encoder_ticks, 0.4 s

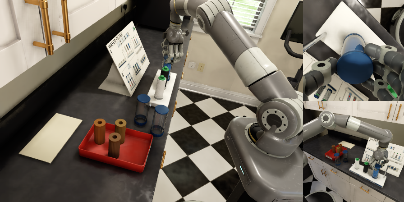R joints 55 60 -36 55 7 87 134, 292 -686 1080, 0 1 -100, -42 91 1, 52, tips 0 -36 175, 30 25 176, 0 39 178, -30 25 176. Torso joints 890. Camera 517 470 1640, -12 -79 -60, -99 4 14
2675,2736,1634,2672,2126,3042,3575,52,0,-36,175,30,25,176,0,39,178,-30,25,176,890

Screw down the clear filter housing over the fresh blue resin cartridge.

2630,2762,1522,2685,2219,3069,3990,37,0,-7,165,30,18,174,0,15,173,-30,18,174,890
